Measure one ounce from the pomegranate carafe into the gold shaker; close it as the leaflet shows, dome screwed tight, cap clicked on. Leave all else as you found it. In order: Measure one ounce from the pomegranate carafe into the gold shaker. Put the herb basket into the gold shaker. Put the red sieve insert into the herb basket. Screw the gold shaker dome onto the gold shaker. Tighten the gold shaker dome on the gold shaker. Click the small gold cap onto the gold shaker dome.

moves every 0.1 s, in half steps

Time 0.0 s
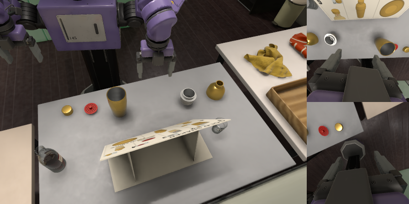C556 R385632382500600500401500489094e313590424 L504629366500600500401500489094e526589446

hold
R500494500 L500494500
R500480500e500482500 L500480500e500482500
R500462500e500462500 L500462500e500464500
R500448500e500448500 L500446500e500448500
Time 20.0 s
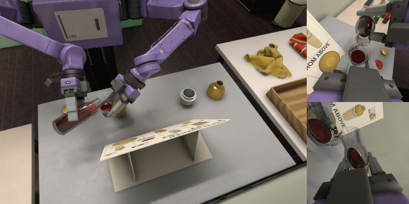C556 R442642325516546412497412453056e358580385 L461649340434558452441500581048e544608436

hold
hold
hold
hold
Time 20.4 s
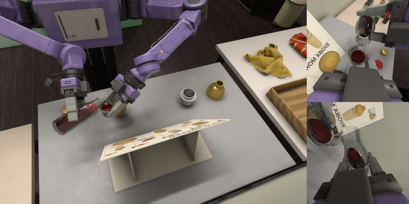C556 R442642325516546412497412453056e358580385 L461649340434558452441500581048e544608436

hold
hold
hold
R496500499501500496500
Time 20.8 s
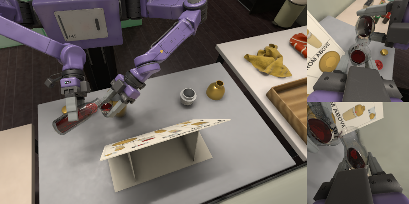C556 R442642325516546412497412453056e358580385 L461649340434558452441500581048e544608436

R491502495504500493500
R484504491509500484500 L500498500
R479504487514500475500 L502498499500502500500
R478506483519500466500 L512494495499510496500
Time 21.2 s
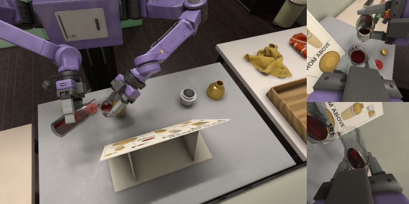C556 R440643323520548415489415449056e353581384 L461649340434558452441500581048e544608436

R479506479523500459500e428536489 L523488492500518492500
R486506477526500456500e428544489 L538482491502530486500
R489506474527500452500e432546490 L552480495503540482500
R488510471528502450500e440548492 L560484503503548478500
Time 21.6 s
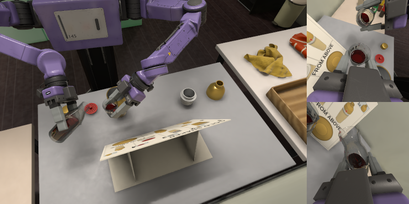C556 R437644319534554423468429437056e341588382 L467647339432563463455503589048e543610433

R483516468526506447500 L564490517503552476500
R472528462526510447500 L558498536504554474500
R461540457525516445500 L549504552504554474500e493498489
R450554450523522444500 L535506565504552474500e497496497
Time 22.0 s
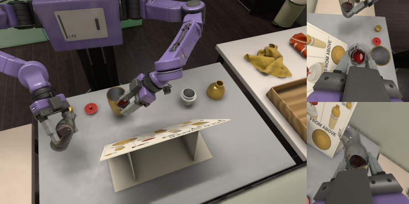C556 R433649312547553429445455429056e331598381 L477646344434574486486506599048e541610430

R441564447523526444500 L522508571502550471500
R442566449522524448500 L511508568502544465500
R445564452518522453500 L502508557498538460500
R457558464513518462500 L499510539494530452500
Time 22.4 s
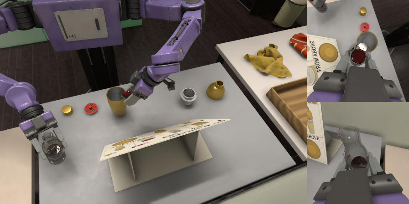C556 R423660303553546429425486435056e323613381 L480648355448585503515505599048e541607431

R466554473511514472500 L497514522488524448500
R481544486507508483500 L502514509485516445500
R492534493 L502510501481512444500e472464483
R498524499501502498500 L503504497480510442500
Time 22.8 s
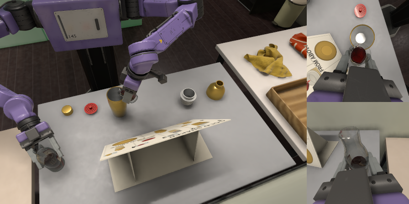C556 R418669299554543428420499440056e320622382 L480650358479598501528506596048e536600428

R499514502 L501500496478510441500
R499506502 L499494496476512443500
L497492495476512443500
L497488497475512444500e455456484
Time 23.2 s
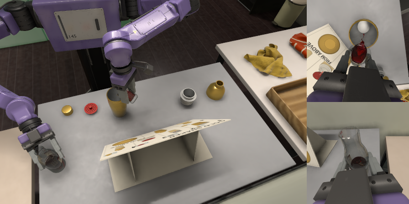C556 R418671299554543427420499440056e320624381 L480650357514598487537507593048e529592426

L497488497473510444500e451458483
L494486498472510446500e448460484
L492486500472510446500e442458485
L489484501473510450500e439460486
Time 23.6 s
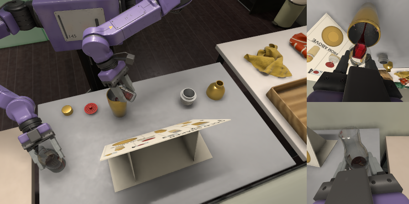C556 R418671299554543427420499440056e320624381 L479648356544584470546508589048e520585423

L489484501474510455500e439464488
L491488502481508465500
L496492501489504476500
L498496501493502488500
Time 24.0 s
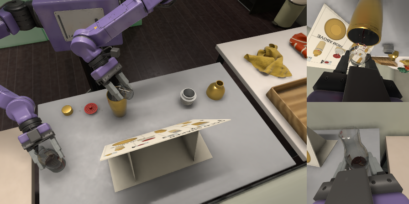C556 R418671299554543427420499440056e320624381 L478646356560567457552508585048e511579421

L500498500
hold
hold
hold
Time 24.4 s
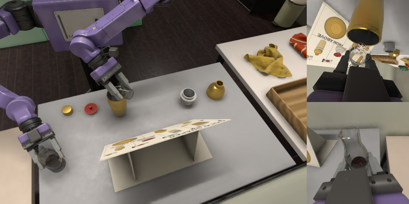C556 R418671299554543427420499440056e320623381 L478646356562565456552508585048e510579421

hold
hold
L500500500
hold
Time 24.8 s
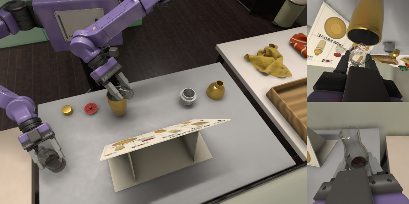C556 R418671299554543427420499440056e320623381 L478646356562565456552508585048e510579421

hold
hold
hold
hold
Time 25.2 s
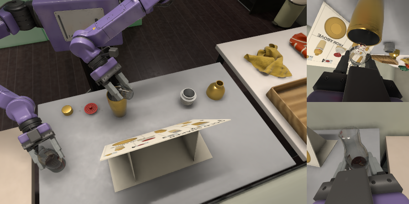C556 R418671299554543427420499440056e320623381 L478646356562565456552508585048e510579421

hold
hold
R496496505500500500534 L502502501505498510500
R490496512 L506504502512496522500
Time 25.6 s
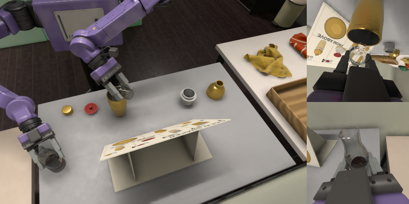C556 R418671299554543427420499440065e320623382 L478646356561566457552508585048e511579421

R476488530 L510506501523490542500
R465484548 L512506502532488562500e578546517
R457478560 L512502502538484576500e585558522
R457480558 L511498505540484583500e582562525
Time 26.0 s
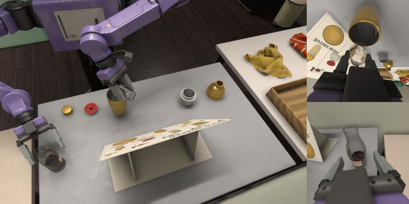C556 R413669306554543427420499440090e313623387 L480647356538589474543508590048e523586424

R467484547 L514496510536484582500e574560531
R478490531 L519494514530482580500
R489494516 L533498522520478571500
L552504530513474562500
